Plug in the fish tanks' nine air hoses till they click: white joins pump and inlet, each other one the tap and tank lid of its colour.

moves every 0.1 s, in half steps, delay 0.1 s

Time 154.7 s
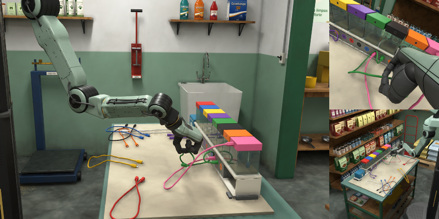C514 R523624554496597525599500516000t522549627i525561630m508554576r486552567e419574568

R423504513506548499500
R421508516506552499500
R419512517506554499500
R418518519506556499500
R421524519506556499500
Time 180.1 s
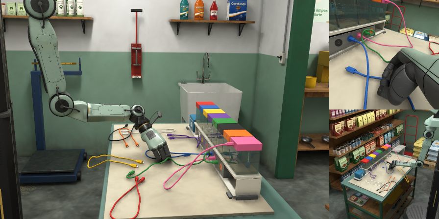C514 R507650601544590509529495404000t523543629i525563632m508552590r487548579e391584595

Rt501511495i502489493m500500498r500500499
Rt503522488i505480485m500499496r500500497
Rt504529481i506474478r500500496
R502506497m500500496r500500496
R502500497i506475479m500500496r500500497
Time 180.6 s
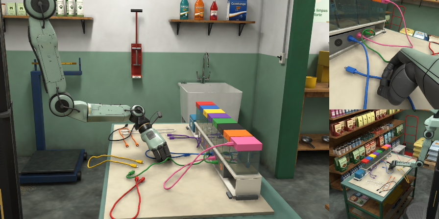C514 R507650601544590509529495404000t523543628i525561630m508552586r487548576e391585595

R498492496m500500496r500500497
R484490495504502508500t503529482m500500496r500501497
R468494489506504515500t503526485i506477482m500500496r500501497
R454490484502504520500t502522488i504480485m500500496r500501497
R445484482497504523500t502518490i504483487m500500496r500501497
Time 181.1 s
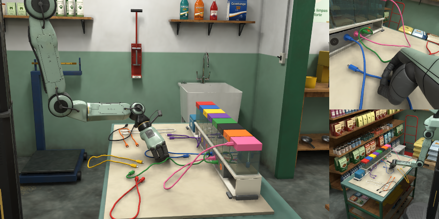C514 R504649599538592510527499404000t523545629i525561631m509552580r487549571e389585594

R441468481493504525500t501516491i503484489r500501497
R441452484492502527500t502519489i504482486m500501498r500501498
R453434498493492525500t502522487i504479484m500502499r500502499
R469424516494482521500t503525485i505477482
R485424534494476513500t504527482i506475479
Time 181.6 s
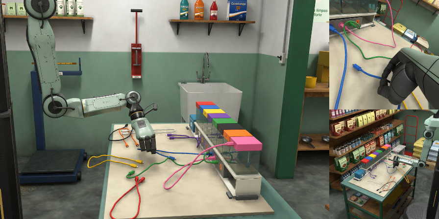C514 R488638595517598505528500404000t523544629i525561631m509553575r487551567e384585592

R497428549497468507500t504529480i507473476
R504436562499462504500i507473477
R503448569500460503500
R501462570500460500500
R499474566500464500500
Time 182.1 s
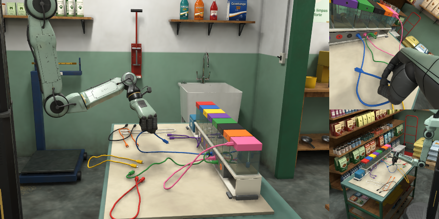C514 R486619609508599505556500417000t523545629i525561631m509554575r487552567e385585593

R499484556503470500500
R501488544503476500500
R500494523502486501500
Rt503526483i506476480
R500500500t502522487i505479484r500500499
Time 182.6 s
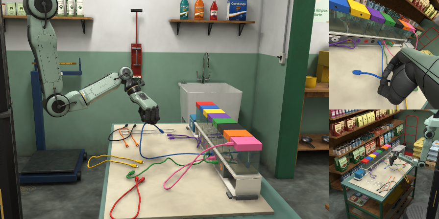C514 R485615623507600507575500434000t523545629i525561631m509554575r487552567e385585594

Rt502518490i504482487m500501499r500501498
Rt501515492i503485490r500501499
hold
Rm500500501r500499501
hold
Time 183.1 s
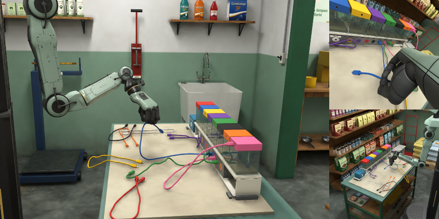C514 R485615623507599508575500434000t523544629i526561632m509555574r487553566e385585594

Rm500499501
hold
hold
hold
hold
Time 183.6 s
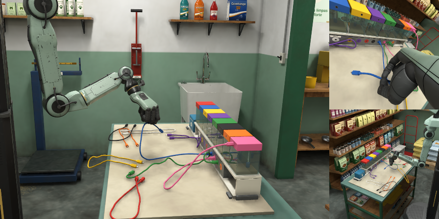C514 R485615623507599508575500434000t523544629i526561632m509554575r487552567e385585594

hold
hold
R500502513500494500500
R500504528501488498500
R500506541501484498500
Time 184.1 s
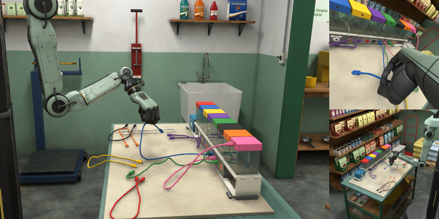C514 R485615624506599508576500435000t523544629i526561632m509554575r487552567e385585594

R500508548501482498500
R498512557502480497500
R498518563505476497500
R497526567508476496500t501517491i503484488
R500532567511480496500t502520489i504482486
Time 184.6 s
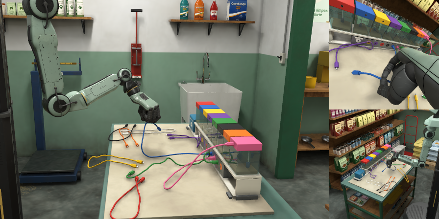C514 R485618638507599511587500451000t523544629i526561632m509554575r487552567e385585595

R500542561515482494500t502522487i504479484
R500548554518484494500t503525484i505477481
R499552540516490493500t503527482i506475479
R500548528516494493500t504529480i507473476
R499542520515496494500
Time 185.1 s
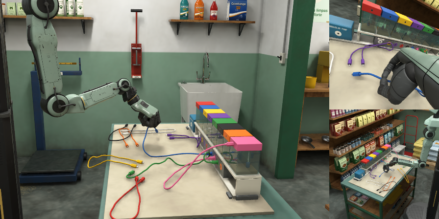C514 R485630655509597524594500465000t523545629i525561632m509554575r487552567e383585594

R500534513511498496500
R499522507507498498500
Rt504528481i507474478
Rt503524485i506477482m500501499r500501499
Rt502520488i505481485m500501497r499501498
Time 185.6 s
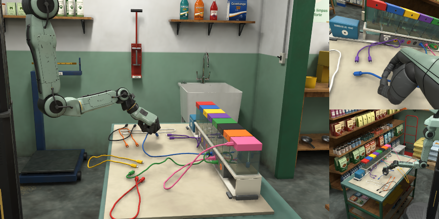C514 R485638659511594532595500467000t523545629i525561632m509554575r487552567e381585593

Rt502516491i504484488m500501498
Rt501515492i503485490r499500500
Rm500499502r500500501
Ri503485489
Rr501500501
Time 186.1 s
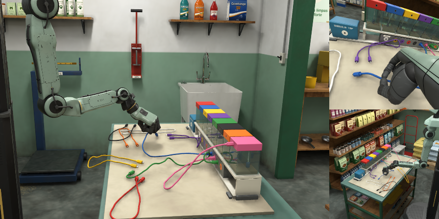C514 R485637659511594532594500467000t523544630i525562632m509555574r486552566e381585593

hold
hold
hold
hold
R502514501501498498500
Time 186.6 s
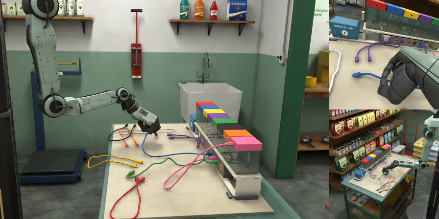C514 R485637659511594532594500467000t523544630i526562632m509554575r486552567e381585593

R503528502503494500500m500500501
R502536501506490499500
R502540501507488498500
R500540500507486498500t501517491i503484488
R500534500507486498500t502519489i504481486
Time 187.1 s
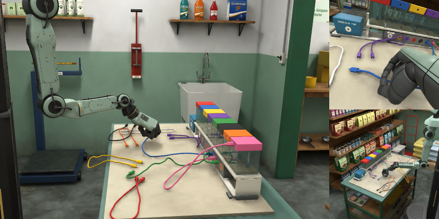C514 R486645659510593536597500474000t523544629i526562632m509554576r486552567e380585592

R498520499504492498500t502522486i504479483
Rt502519489i504482486m500500499
Rt501515491i503485489
R500500500
hold
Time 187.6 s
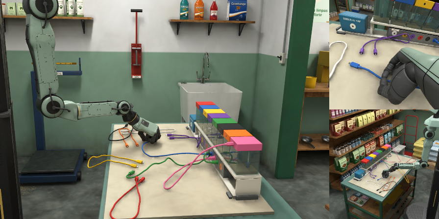C514 R486649659508591540598500480000t523545629i525562632m509554575r486552567e380586591

Rt501515492
Rm500500501
hold
Rt501511494i502490492m500500502r500499502
Rt499497499i499506498m500499506r500498506
Rt499482501i497524500m500499506r500497510
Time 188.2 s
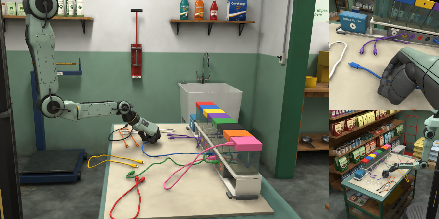C514 R486650659508591540598500480000t523545629i525562631m509554577r487552568e380586591

Rt498478503i496528501m499499510r500499508
Rt499482503i497521501m499499509r500499506
R499500502t499489501r500499504
Rt499493500
Rt499494499
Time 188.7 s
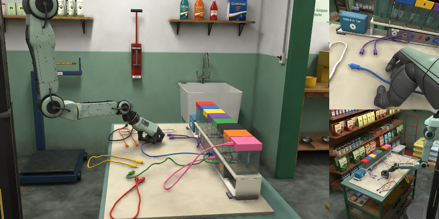C514 R486649659508591540598500480030t522522631i521592632m508552590r487548579e380585591

Rt499496500i500499501
R500500500
Rt500499501
R500500500t500502500
Rt500503500
R500500500t500503500
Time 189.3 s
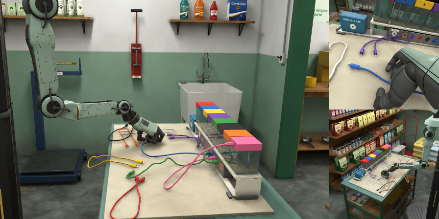C514 R486649659508591540598500480034t521519631i521591633m508552590r487548580e380586591

R500498500
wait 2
R500498500
R500480500
R500456500
R500440500
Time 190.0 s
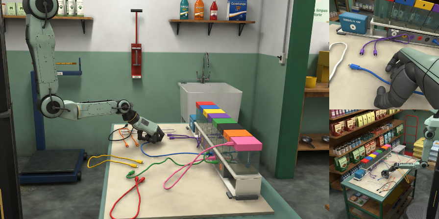C514 R486647659508591540598500480031t521522631i521591633m508552590r487548580e379586591

R500438500
R500454500
R502480501
hold
hold
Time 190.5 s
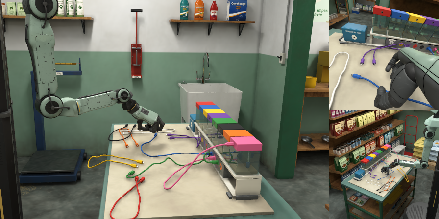C514 R485634659508591540598500480031t521522631i521591633m508552590r487548580e379586591

R499500502
R493502512500496500500t501503498i501497498
R484502526501494498500t501507498i501493498
R469504552503488500500t501509498i501491498
R452508577503482500500t500509499i501491499
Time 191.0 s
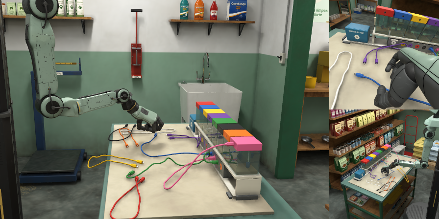C514 R484635662508591540598499483026t522525629i522587631m508552590r487548580e379586591

R439510595504478498500t500506500i501490500
R432510604505474497500t500507500i500495500
R428508609507474498500t500506500i500495500
R431510606507474498500t501497499i501496499m500501499r500500499
R438512594507476498500t501505496i502487494m500500497r500500497
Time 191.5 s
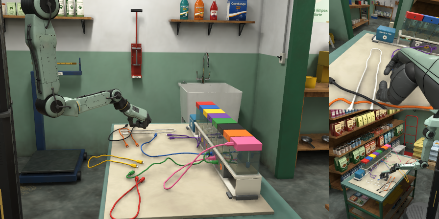C514 R467637688501590544600498503007t522537629i523576631m508552590r487548580e380585593

R450512575505482497500t500499500i500499500m500501500r500501500
R468518546504488498500t499501501m500500501r500500501
R486520517t500499501i500503502
R496514502t501510496i502491495m500500498r500500498
Rt500502501i500502501m500500501r500500501
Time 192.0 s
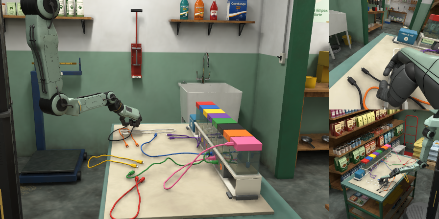C514 R455642705496588547598495517005t522538628i524572630m508552589r487549580e382585597

R500500500i499505502m500500501r500500501
hold
R502500504
R504504524500508500500
R505506545500514500500
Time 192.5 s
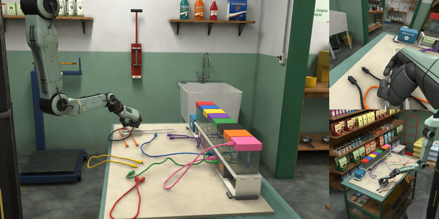C514 R455642706496588547598495517004t522540629i524573630m508552589r487549580e382585598

R506512556500516500500
R507520555500516500500
R504526539498514499500
R503528525498508499500
R501526511500504500500
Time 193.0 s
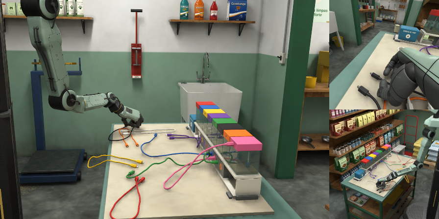C514 R457647719503588547600495503004t522540629i524574630m508552589r487549580e388583611

R502520501
R500514497
hold
hold
R503510500t499501501i500498500
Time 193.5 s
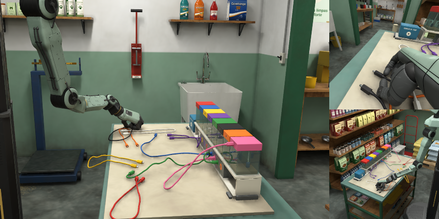C514 R457650720504588547600495502003t523541628i524574630m508552589r487549580e389582614

R503508500t499504501i500495500
hold
Ri501495500
R503508500i501495500
Ri501495500
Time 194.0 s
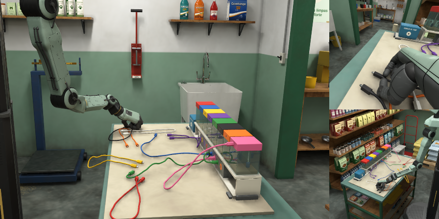C514 R457650720504588547600495502000t523542628i524569631m508552589r487549580e389582614

Rt499503501i500495500
Rt499504498i500495497r500500499
Rt501515492i503485490m500500497r500500497
Rt501517492i503485490m500500496r500500496
Rt501515494i503487492m500500496r500500496
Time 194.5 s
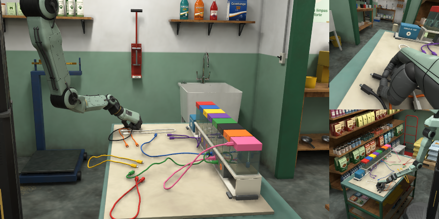C514 R457650720504588547600495501000t524543627i525563630m508552588r487549579e389582614

Rt501515493m500500496r500500497
Rt501516493i503486491m500500496r500501497
R503506500t501516492i503485490r500501497
R503500500
R503490500t501517491i503484489m500500498
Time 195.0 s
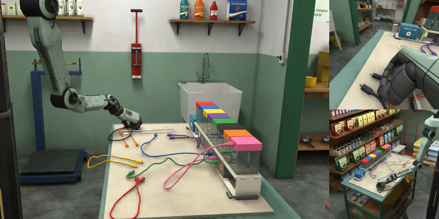C514 R457650720504588547600495501000t524543628i525563631m508553582r487550573e389582614

R503472500t501518491i503483489
R500456500t501519490i503482488m500501498r500501498
R498452499t501515492i503485490m500501497r500501497
R498460499t501514493i503486491r500501497
R500478500m500500497r500501498
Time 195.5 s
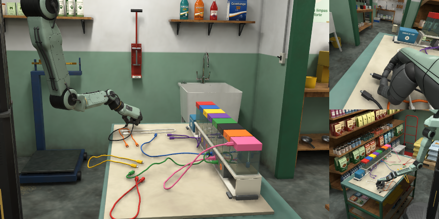C514 R457642720504588547600495501000t523544628i525564631m508553579r487551570e388582612

hold
hold
hold
R504488495500502500500
R508474486500504500500
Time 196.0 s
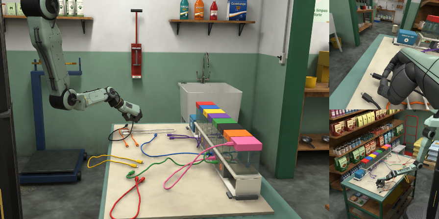C514 R457639720504588547600495501000t523544629i525564631m508553576r487552568e388583612

R518456465497512500500
R529440441496520499500
R536428423496526499500t501515492i503484490m500501500r500500499
R537424412493528499500t502518490i504482488
R539420406491532498500t502521488i505480486
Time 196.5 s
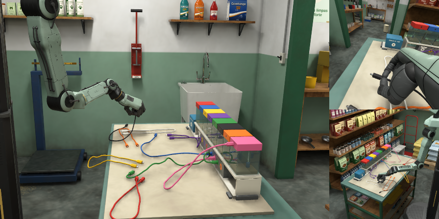C514 R463626708511589544599494487000t523544629i525564631m508554576r487552568e386584607

R541424404493534497500t503524486i505477483
R545430403493536497500t503526483i506475480
R548438402493538497500t503527482i506474479
R556448399494542495500t504527482
R563462396495544496500t504528481i507473478
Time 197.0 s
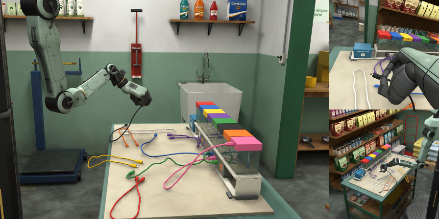C514 R476605681525591533590491457000t523545629i525564632m508554576r487552567e386584604

R570478397497544498500i507472477
R577494398496544499500
R580512400493542499500
R582526407492540501500
R582538410490538502500
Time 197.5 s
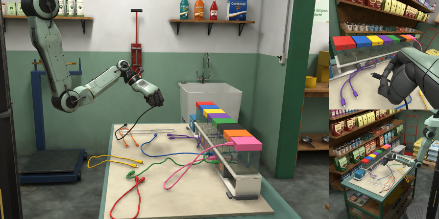C514 R496601652537591517566488426000t523545629i525564632m508554576r487551567e394583606

R583546413490534502500
R582554414492532501500
R580560416496530499500
R575566416501528498500
R572572417505526497500
